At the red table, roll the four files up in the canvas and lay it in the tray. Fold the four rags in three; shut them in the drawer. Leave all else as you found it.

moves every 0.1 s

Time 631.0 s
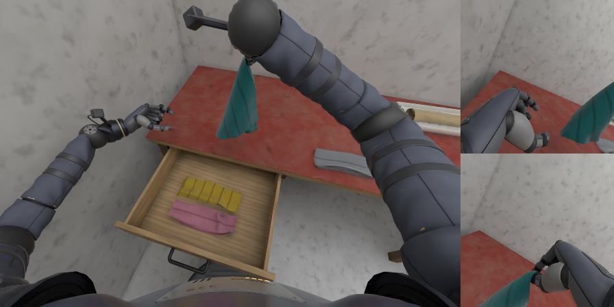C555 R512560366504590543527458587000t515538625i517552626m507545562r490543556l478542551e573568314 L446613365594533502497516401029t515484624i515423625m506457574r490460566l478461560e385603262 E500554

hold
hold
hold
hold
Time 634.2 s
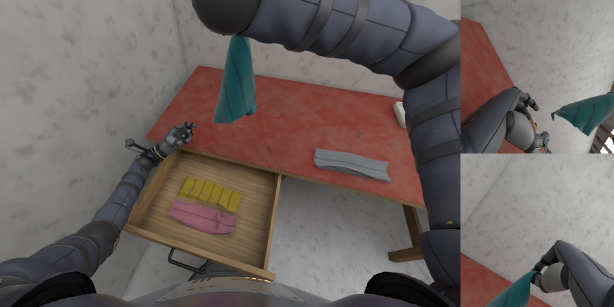C555 R507535359515577562522436574000t515538625i517552626m507545562r490543556l478542551e572534314 L465625361589458482483505402029t515484624i515423625m506457574r490460566l478461560e420622271 E500554

R495487494504501498500e497477495 L519504498496504486500
R496488494504500498500e497478494 L521503498495504486500
R496487494504500498500e497477493 L521502499495504487500
R496487494503501498500e496479493 L520503499495503487500
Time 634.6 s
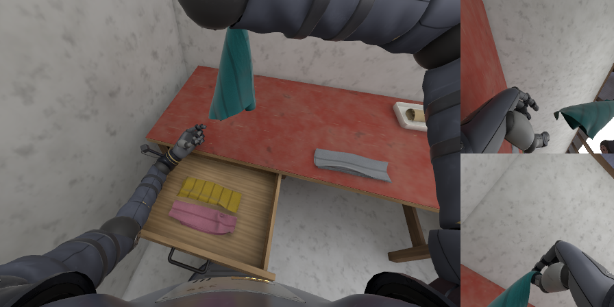C555 R505528356517572567521431569000t515538625i517552626m507545562r490543556l478542551e571523311 L474625360577439481477502403029t515484624i515423625m506457574r490460566l478461560e432623274 E500554

R496488494503501498500e495482494 L519502499495503487500
R496490494503501498500e496483494 L519502498495504488500
R497491495503501499500e496485494 L516502498496503490500
R498493496503501499500e497489495 L513502499497502492500
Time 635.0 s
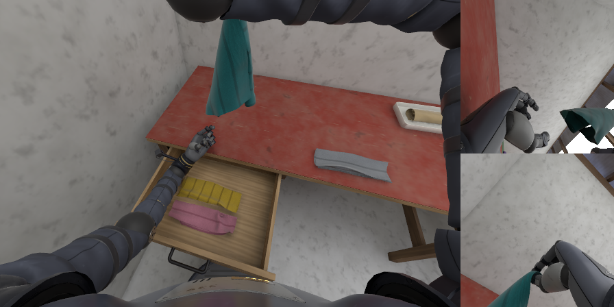C555 R504523354520569570520427566000t515538625i517552626m507545562r490543556l478542551e569516309 L481625359564425482473500404029t515484624i515423625m506457574r490460566l478461560e441622277 E500554

R498495497e498492497 L509501500498501494500
R498497499501500499500 L506501500499501497500
L503502499499501499500
hold
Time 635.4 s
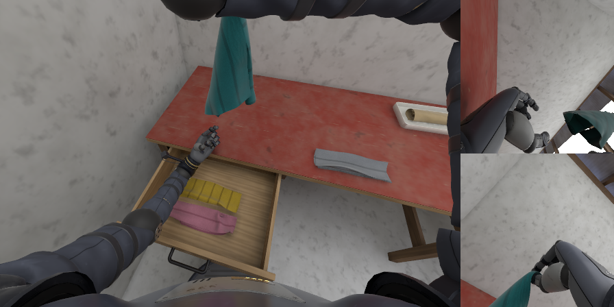C555 R503522353522567571519426564000t515538625i517552626m507545562r490543556l478542551e568514308 L484625359559421483471499404029t515484624i515423625m506457574r490460566l478461560e444621278 E500554

R500500499
hold
hold
hold
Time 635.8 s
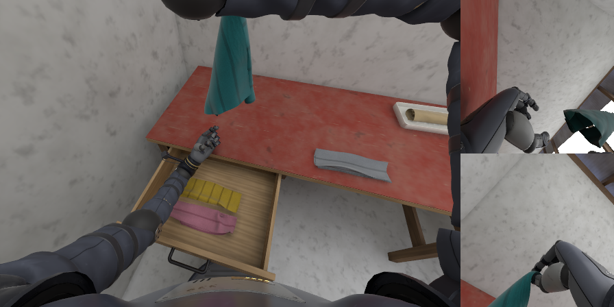C555 R503521353522567571519426564000t515538625i516552626m507545562r490543556l478542551e568514308 L484625359559421483471499404029t515484624i515423625m506457574r490460566l478461560e444622278 E500554

hold
R500501500
hold
hold
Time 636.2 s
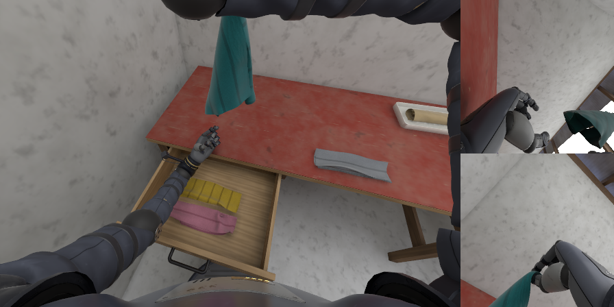C555 R503521353522567571519426564000t515538625i516552626m507545562r490543556l478542551e568514308 L484625359559421483471499404029t515484624i515423625m506457574r490460566l478461560e444622278 E500554

hold
hold
hold
hold
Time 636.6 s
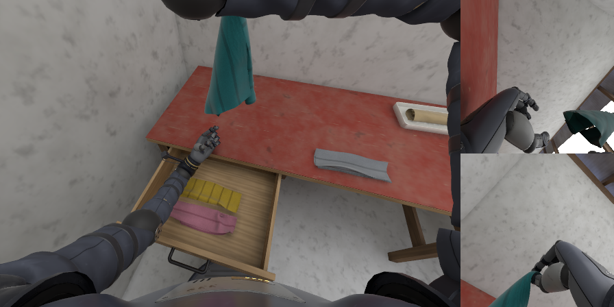C555 R503521353522567571519426564000t515538625i516552626m507545562r490543556l478542551e568514308 L484625359559421483471499404029t515484624i515423625m506457574r490460566l478461560e444622278 E500554

hold
hold
hold
hold
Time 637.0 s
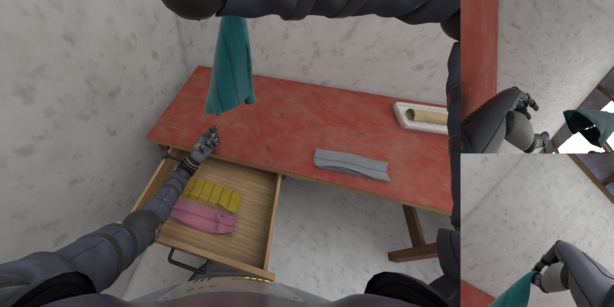C555 R503521353522567571519426564000t515538625i516552626m507545562r490543556l478542551e568514308 L484625359559421483471499404029t515484624i515423625m506457574r490460566l478461560e444622278 E500554

hold
hold
hold
hold
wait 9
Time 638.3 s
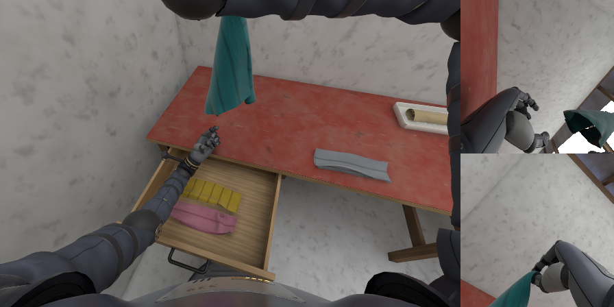C555 R503521353522567571519426564000t515538625i516552626m507545562r490543556l478542551e568514308 L484625359559421483471499404029t515484624i515423625m506457574r490460566l478461560e444622278 E500554

L500499500500498500500t500503500i500496500
L500497500500497499500t500505500i500495500
L500496500500495499500
L501494501500492500500
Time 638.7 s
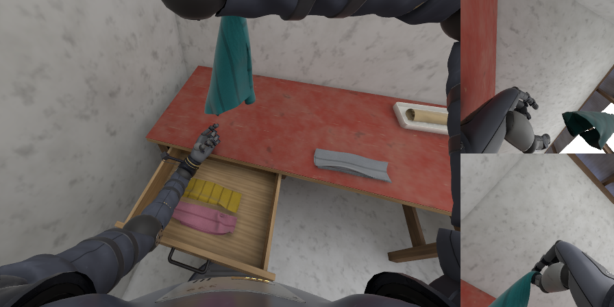C555 R503521353522567571519426564000t515538625i516552626m507545562r490543556l478542551e568514308 L484623359559421487477499403035t515488624i515419625m506457574r490460566l478461560e444623275 E500554

L501492500500490500500
L500489500500488500500e503511478
L500488500500486500500e502510477
L501488500500486499500e503508479
